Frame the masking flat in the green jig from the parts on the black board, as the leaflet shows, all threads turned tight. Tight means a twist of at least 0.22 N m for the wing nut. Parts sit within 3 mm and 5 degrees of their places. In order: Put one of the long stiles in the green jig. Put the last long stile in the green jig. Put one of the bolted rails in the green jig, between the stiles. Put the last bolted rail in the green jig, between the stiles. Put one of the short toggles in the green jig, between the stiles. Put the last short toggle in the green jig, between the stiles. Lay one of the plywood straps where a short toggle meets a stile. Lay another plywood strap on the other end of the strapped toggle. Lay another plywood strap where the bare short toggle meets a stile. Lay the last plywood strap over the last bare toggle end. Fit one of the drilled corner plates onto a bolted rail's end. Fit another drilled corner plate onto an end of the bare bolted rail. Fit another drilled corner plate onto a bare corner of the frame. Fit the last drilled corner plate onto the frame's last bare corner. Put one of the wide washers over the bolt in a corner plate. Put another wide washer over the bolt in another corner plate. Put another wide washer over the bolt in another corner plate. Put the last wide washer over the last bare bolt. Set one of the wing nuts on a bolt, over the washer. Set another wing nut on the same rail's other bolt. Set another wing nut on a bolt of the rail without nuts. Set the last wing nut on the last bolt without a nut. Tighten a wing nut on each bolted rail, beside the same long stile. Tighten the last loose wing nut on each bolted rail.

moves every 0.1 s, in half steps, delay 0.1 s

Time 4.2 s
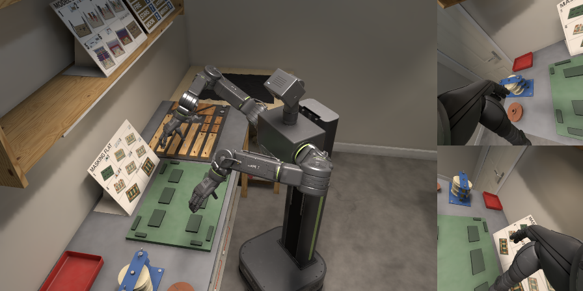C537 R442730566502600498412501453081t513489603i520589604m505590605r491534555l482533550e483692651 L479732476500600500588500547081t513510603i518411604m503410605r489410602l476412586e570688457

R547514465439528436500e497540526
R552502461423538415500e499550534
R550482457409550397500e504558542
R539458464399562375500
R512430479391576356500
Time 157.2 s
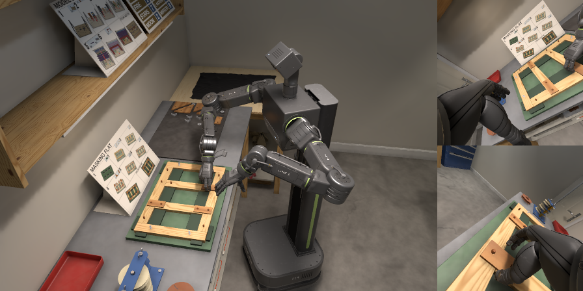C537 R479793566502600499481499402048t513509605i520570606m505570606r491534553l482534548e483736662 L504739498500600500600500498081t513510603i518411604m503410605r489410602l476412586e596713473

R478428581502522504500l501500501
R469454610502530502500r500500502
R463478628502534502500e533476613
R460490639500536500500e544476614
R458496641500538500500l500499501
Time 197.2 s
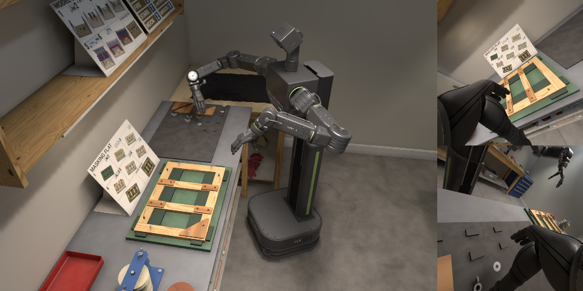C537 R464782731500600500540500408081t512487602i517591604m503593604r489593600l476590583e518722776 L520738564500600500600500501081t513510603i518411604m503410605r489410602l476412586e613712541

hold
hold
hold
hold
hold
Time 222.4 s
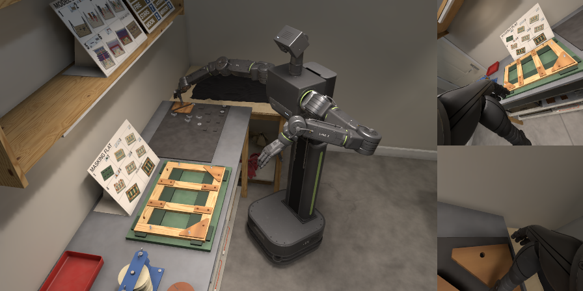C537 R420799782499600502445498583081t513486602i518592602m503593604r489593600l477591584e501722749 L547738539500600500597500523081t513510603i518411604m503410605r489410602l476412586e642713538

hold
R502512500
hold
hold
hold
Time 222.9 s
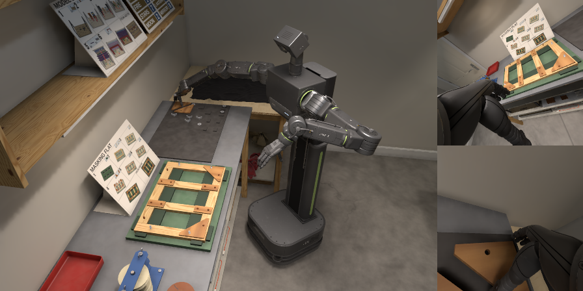C537 R420803782498600503445496583081t513486602i518592602m503593604r489593600l477591584e499725746 L547738539500600500597500523081t513510603i518411604m503410605r489410602l476412586e642713538

Rt500503502i500497502m500497502r500498501l500496503
Rt500509503i500492503m500491502r500492502l500492505
Rt500513503i500488503m500488502r500488502l500489506
Rt500512501i500489501m500488500
Rt500504500i500497500m500499500r500494500l500497502
Rt500501501i499498501
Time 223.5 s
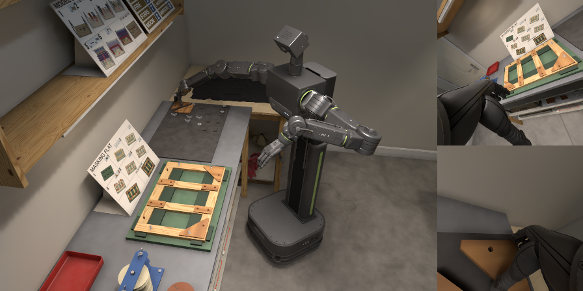C537 R420803782498600503445496583077t513494604i519583605m503584605r489583602l477581589e499725746 L547738539500600500597500523081t513510603i518411604m503410605r489410602l476412586e642713538

Rt500508503i499496502m501500501
Rt500513503i499492502m501497500
hold
Rt500514503i499490501m501493500r500497500l500499500
hold
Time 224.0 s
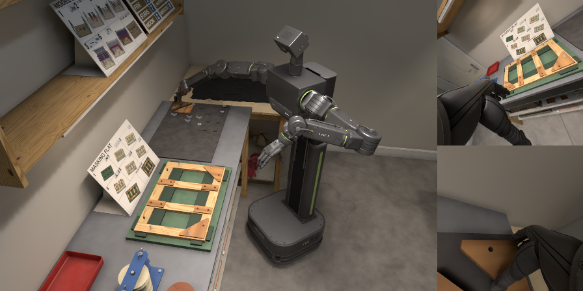C537 R420803782498600503445496583077t513495605i519583606m503585605r490580602l477579590e499725746 L547738539500600500597500523081t513510603i518411604m503410605r489410602l476412586e642713538

hold
R502480500i498491501m501494500
R502456500498498498500
R504420498
R507394493496496498500
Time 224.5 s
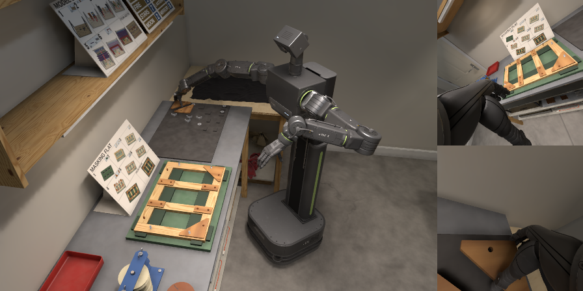C537 R419801782498600503445497583077t513494605i519582605m503584605r490578602l477576591e500723747 L547738539500600500597500523081t513510603i518411604m503410605r489410602l476412586e642713538

R519382472496488498500
R531382447496478498500
R542394419498468498500
R551408402498462498500
R555420392498456498500
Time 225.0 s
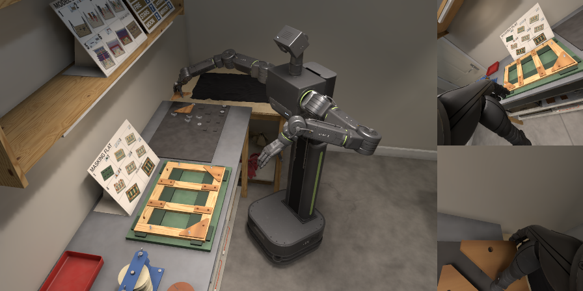C537 R423780775500600501437499577077t513494605i519582605m503584605r490578602l477576591e512714760 L547738539500600500597500523081t513510603i518411604m503410605r489410602l476412586e642713538

R559426386498454500500
R561428383498454500500e555510531
R561430383500454500500e544514522
R561432385500454498500
R557436392500456498500
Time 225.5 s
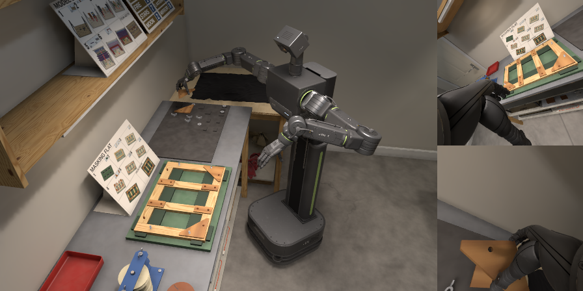C537 R434764752499600501416499555077t513494605i519582605m503584605r490578602l477576591e525715769 L547738539500600500597500523081t513510603i518411604m503410605r489410602l476412586e642713538

R549446411498462498500
R537460430498472498500
R524476457498482498500
hold
hold
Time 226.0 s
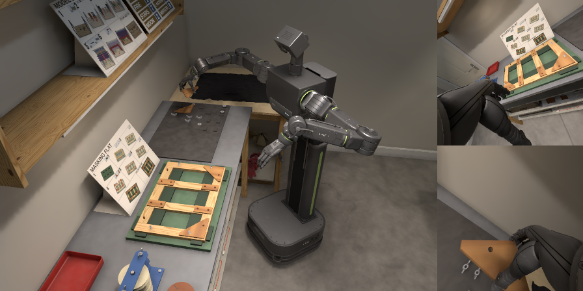C537 R443754735499600501406499533077t513494605i519582605m503584605r490578602l477577591e528716770 L547738539500600500597500523081t513510603i518411604m503410605r489410602l476412586e642713538

hold
hold
hold
B504504504
B510510512
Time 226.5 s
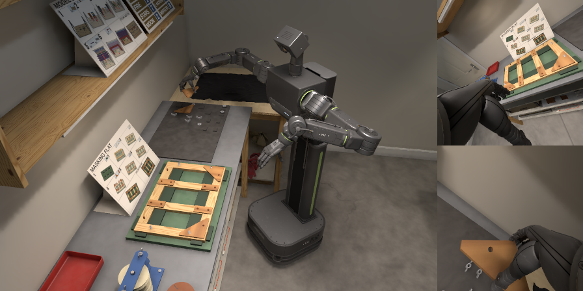C537 R443754734500600500405500531077t513494605i519582605m503584605r490578602l477577591e528716770 L547738539500600500597500523081t513510603i518411604m503410605r489410602l476412586e642713538

B517518520
B524525528
B531532535
B536538542
B540543547
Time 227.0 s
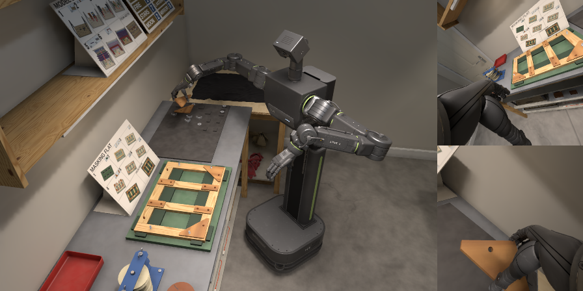C537 R433754702500600500402500522077t513494605i519582605m503584605r490578602l477577591e516716750 L555738518500600500595500532081t513510603i518411604m503410605r489410602l476412586e649713528

Ri497491501m502494501 B543547551
B545550554
B546551556
B547551556
B546550554
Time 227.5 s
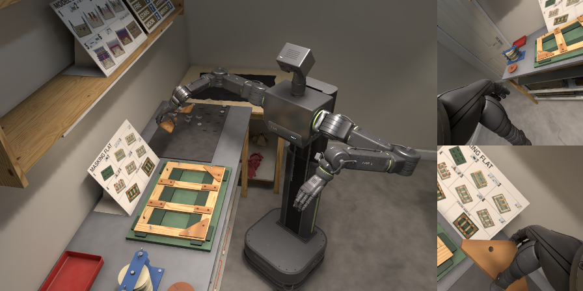C537 R421754634500600500400500503077t513494605i518583605m503584606r490578602l477577591e494716699 L577739478500600500587500550081t513510603i518411604m503410605r489410602l476412586e667713506

B543548552
B540544548
B536539543
B531533536
B525526529
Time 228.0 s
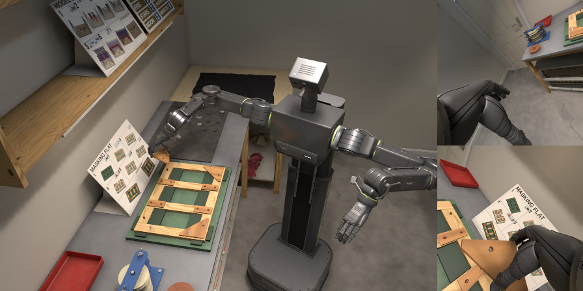C537 R424754571500600500401500485077t513494605i518583605m503584606r490578602l477577591e483716647 L604739445500600500576500565081t513510603i518411604m503410605r489410602l476412586e688713489

B519519522
B512512514
hold
hold
hold
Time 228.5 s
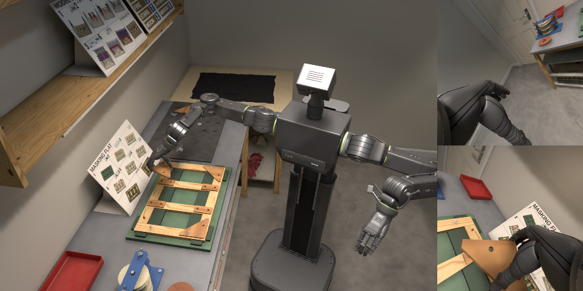C537 R426754552500600500402500479077t513494605i518582605m503584606r490578602l477577591e481716627 L614739436500600500573500569081t513510603i518411604m503410605r489410602l476412586e697713483

hold
hold
hold
hold
hold
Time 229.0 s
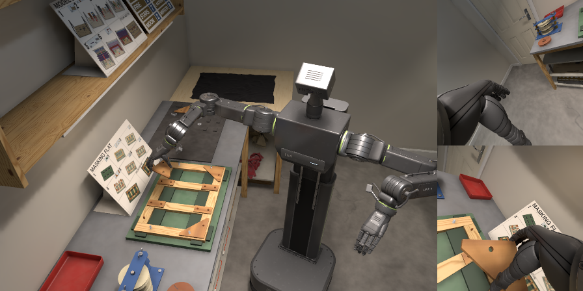C537 R426754552500600500402500479077t513494605i518582605m503584606r490578602l477577591e481716627 L613739436500600500573500569081t513510603i518411604m503410605r489410602l476412586e697713483

hold
hold
hold
R502500498
R497508486500496500500
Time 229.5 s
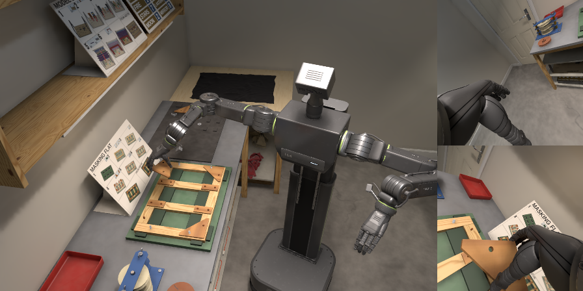C537 R426754552500600500402500479077t513494605i518582605m503584606r490578602l477577591e481716627 L613738436500600500573500569081t513510603i518411604m503410605r489410602l476412586e697713483

R489518471500492500500t499514502m503494500
R478536446500484500500
R468550423500478500500
R462560405500472500500
R459566396500470500500
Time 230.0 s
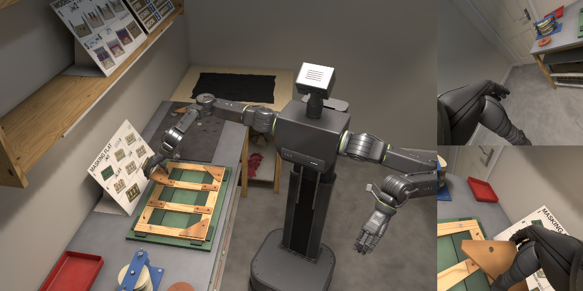C537 R422760543500600500404500471077t512494604i518582605m504584606r490578602l477577591e477714621 L613738436500600500573500569081t513510603i518411604m503410605r489410602l476412586e697713483

R459568392498468502500
R459570392498468502500
R459570392498468502500
R459572396498470502500e474506378
R465576409496474504500
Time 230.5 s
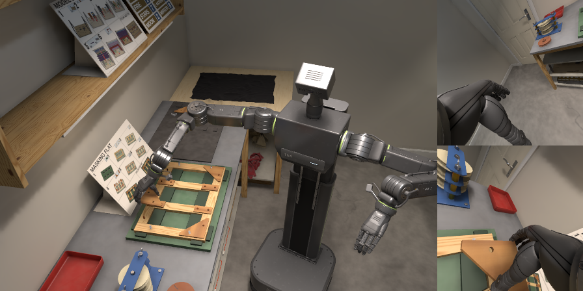C537 R413774521501600501413501450077t512494604i518582605m504584606r490578602l477577591e469713600 L613738436500600500573500569081t513510603i518411604m503410605r489410602l476412586e697713483

R471576429497480506500t501514503
R481566456495488507500
R492552479
R499530494496498504500
R502514500
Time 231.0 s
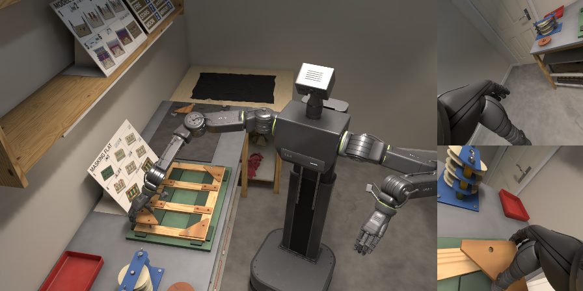C537 R408788509499600499419498441077t512494604i518582605m504584606r490578602l477577591e466717582 L613738436500600500573500569081t513510603i518411604m503410605r489410602l476412586e697713483

R502504502
hold
hold
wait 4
Rt502514503i498492501m502495500
hold
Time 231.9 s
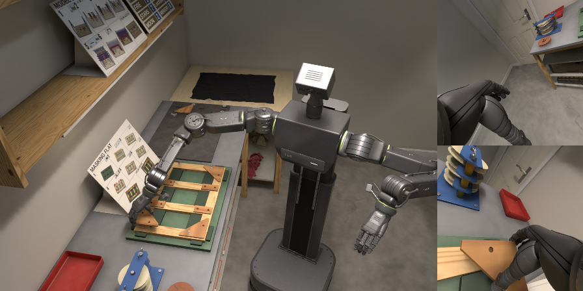C537 R408790509498600498420497441077t512494604i518582605m504584606r490578602l477577591e467718582 L613738436500600500573500569081t513510603i518411604m503410605r489410602l476412586e697713483

R502500502502500502500
R504504500509500505500
R504508500513500507500
R504510500t499514502
R502512500
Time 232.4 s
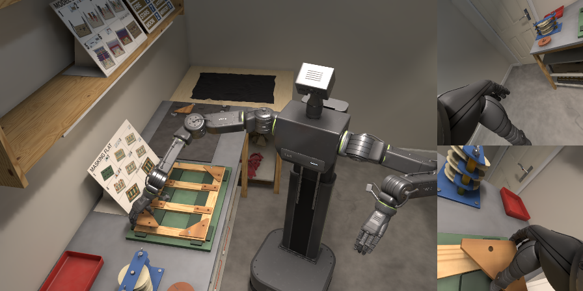C537 R408791509495600503420498441077t514494605i518583605m503584605r490578602l477577591e467718581 L613738436500600500573500569081t513510603i518411604m503410605r489410602l476412586e697713483

R502512502
R502514502
R502514502
R500514502
R500512502
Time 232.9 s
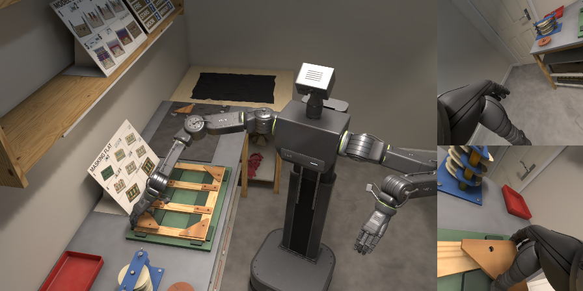C537 R408794509495600504420498441077t513494605i518583605m503584605r490578602l477577591e467719579 L613738436500600500573500569081t513510603i518411604m503410605r489410602l476412586e697713483

R502514502
R502514502
R502514502
R502512502
hold
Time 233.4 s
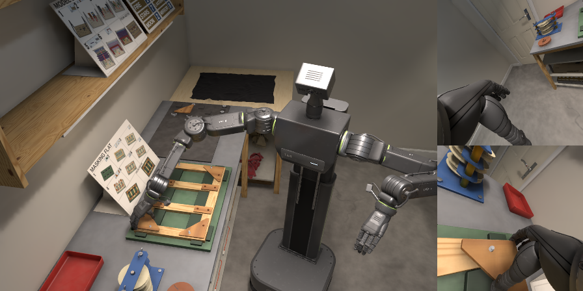C537 R408797509495600504420498441077t513494605i518583605m503584605r490578602l477577591e467720578 L613738436500600500573500569081t513510603i518411604m503410605r489410602l476412586e697713483

hold
R500502502
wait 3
Rt500506502i499495501m501497501l500501500
Rt500501500i500500501m500500501l500501500
Rt500499500i500501500m500501500r500501500
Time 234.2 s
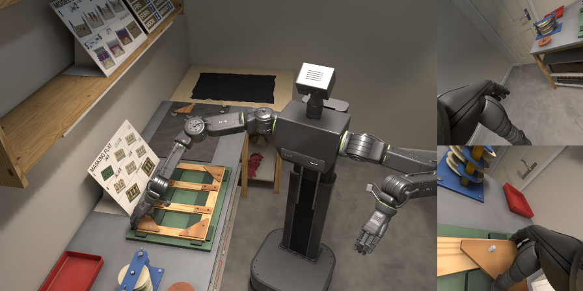C537 R408797509494600504420498441078t512493604i518583605m503584605r490578602l477578591e467721578 L614738436500600500573500569081t513510603i518411604m503410605r489410602l476412586e697713483

Ri500502500m500502500r500502500l500501499
Rt500499500i499502500m500503500r500503500l500502499
Rt500498500i499503500m500504500r500504500l500504499
Rt500492497i499508497m500510498r500511500l500508496
Rt500495497i500506497m500510497r500513498l499512494
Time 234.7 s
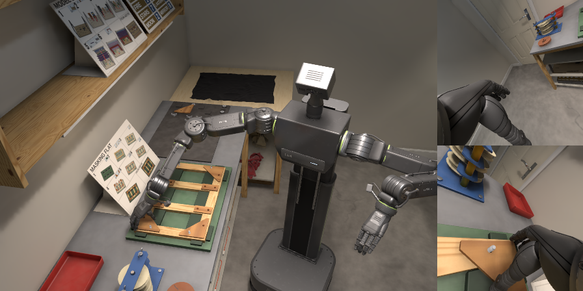C537 R408797509494600504420498441081t512491604i518586605m503587605r489581602l477579590e467721578 L614738436500600500573500569081t513510603i518411604m503410605r489410602l476412586e697713483

Rt500497498m500506498r500510498l500508495
Rm500500499l499506496
R504488502500500498500t502500500m500498501l500503498
R502472502498500498500
R504446504496502496500
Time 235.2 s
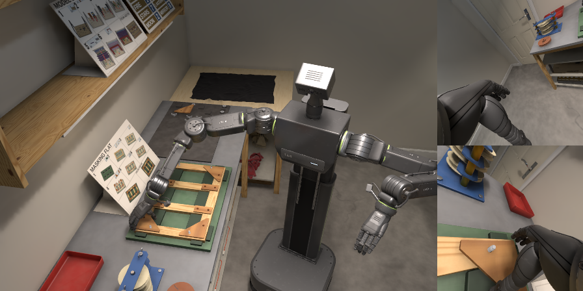C537 R408797509495600504420498441081t513487602i518592602m503593603r489593600l476590584e467721578 L613738436500600500573500569081t513510603i518411604m503410605r489410602l476412586e697713483

R509418507493502495500e495464535
R524400516493504493500t498499500e497456555
R543394530495506492500
R564398542497508494500
R579406550498512496500
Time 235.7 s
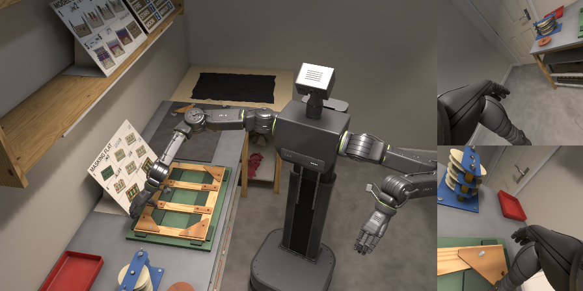C537 R412780512499600500418499443081t513486602i518592602m503593604r489593600l477591584e467714587 L613738436500600500573500569081t513510603i518411604m503410605r489410602l476412586e697713483

R588412555500512498500
R590416557500514498500
R590420557500514498500
R588424555502514498500
R579432550502512498500
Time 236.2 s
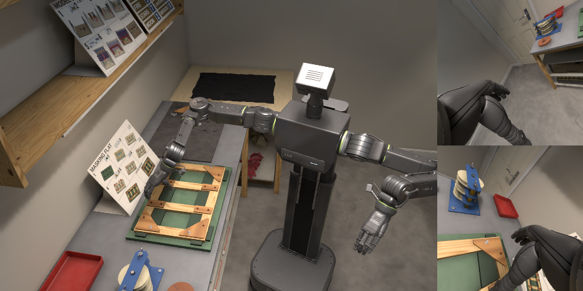C537 R430763522499600499413499451081t513486602i518592602m503593604r489593600l477591584e470711606 L613738436500600500573500569081t513510603i518411604m503410605r489410602l476412586e697713483

R564446540
R543464528502506498500
R524480516
hold
R504496502500500500500
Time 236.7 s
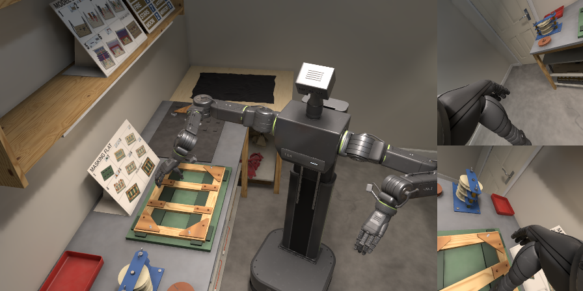C537 R440754529500600500410500455081t513486602i518592602m503593604r489593600l477591584e474712615 L613738436500600500573500569081t513510603i518411604m503410605r489410602l476412586e697713483

hold
hold
B500499499
B496495492
B488487480
B480477465
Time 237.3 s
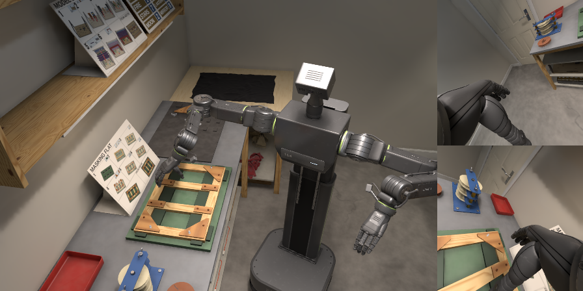C537 R440754530499600500410500456081t513486602i518592602m503593604r489593600l477591584e474712617 L612739436500600500573500568081t513510603i518411604m503410605r489410602l476412586e695713483

B472469452
B465462440
B460457432
B458455427
B456454426
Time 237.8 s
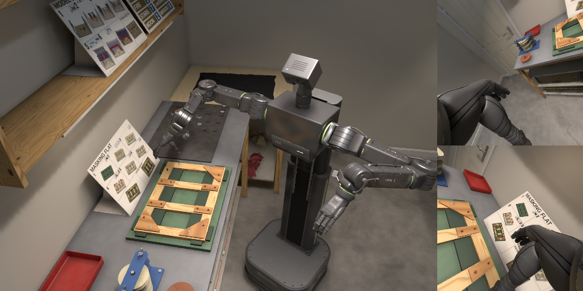C537 R429754583500600500404500474081t513486602i518592602m503593604r489593600l477591584e480712662 L581738459500600500585500553081t513510603i518411604m503410605r489410602l476412586e673713489

B457455427
B460457432
R504498500 B465462439
B471468450
B479477463
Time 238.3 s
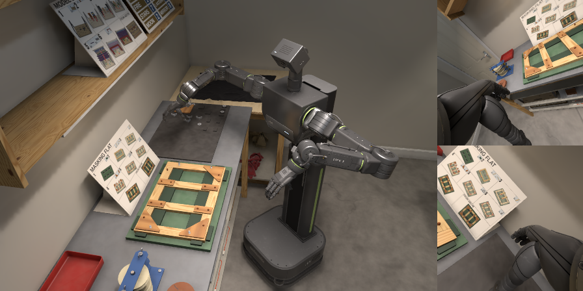C537 R432754657500600500400500499081t513486602i518592602m503593604r489593600l477591584e500712719 L548738499500600500595500530081t513510603i518411604m503410605r489410602l476412586e643713503

B488486478
B496495491
hold
hold
hold
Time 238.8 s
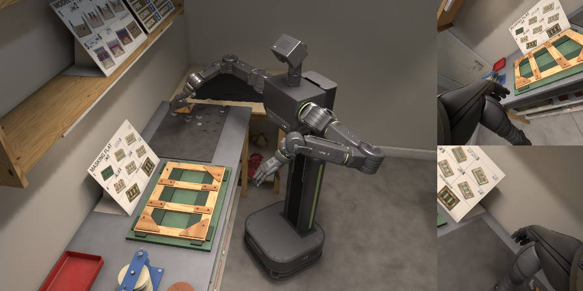C537 R437754677499600500400499506081t513486602i518592602m503593604r489593600l477591584e509712734 L540738510500600500597500523081t513510603i518411604m503410605r489410602l476412586e635713509

hold
hold
hold
hold
R498504516500510500500i500501500m500501499r500501500l500501499
